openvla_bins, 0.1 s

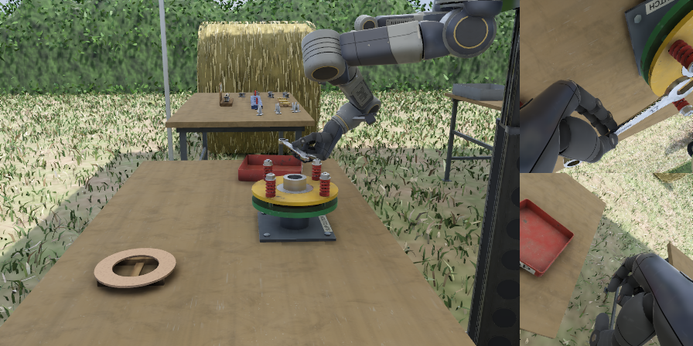R 252 -309 1598, 0 96 28, -100 -2 9, 18, tips 17 24 107, 17 70 108, 6 44 74, -10 40 66, -21 39 59. L 100 -68 1213, -96 6 -29, 2 -96 -26, 2, tips 14 -38 124, 21 -54 125, 5 -55 125, -10 -37 59, -21 -37 54. Base. Camera 424, -1 -96 -28

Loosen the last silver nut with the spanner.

128 128 128 128 128 128 47 128 128 128 128 128 128 128 128 128 128 128 128 128 128 128 128 128 128 128 128 128 0 128 128 128 128 128 128 128 128 128 128 128 128 128 128 128 128 128 128
